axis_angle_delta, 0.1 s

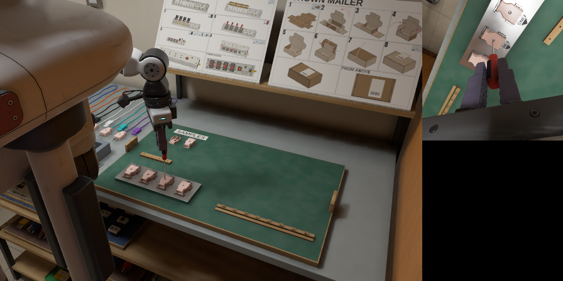R 557 -1 972, 0 0 -100, 73 69 0, 15. Base. Camera -130 -481 1505, 76 37 -54, 43 -90 0

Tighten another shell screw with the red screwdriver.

position: 0.0 -0.1 0.0; rotation: 0.00 0.00 1.00 29.0; gripper: 0.5
base: 0.0 0.0 0.0
